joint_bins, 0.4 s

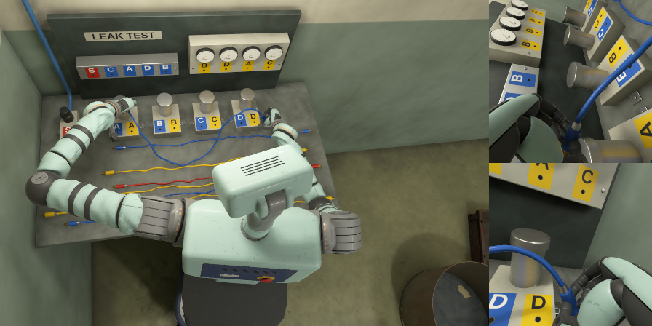R joints 26 13 -24 94 21 -69 82, 560 -76 80, 28 44 -85, 94 -31 15, 0, tips 16 29 90, 15 49 92, 5 29 65. L joints 17 83 -29 101 85 -29 -27, 497 437 147, 43 26 -86, -67 74 -11, 0, tips 14 -27 90, 15 -49 91, 5 -29 66. Torso joints 336. Base. Camera -228 137 1340, 42 -11 -90, 5 -99 14

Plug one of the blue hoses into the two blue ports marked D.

128 126 117 116 104 172 181 0 128 128 128 128 128 128 128 128 128 154 100 139 89 233 76 15 0 128 128 128 128 128 128 128 128 128 128 128 128 128
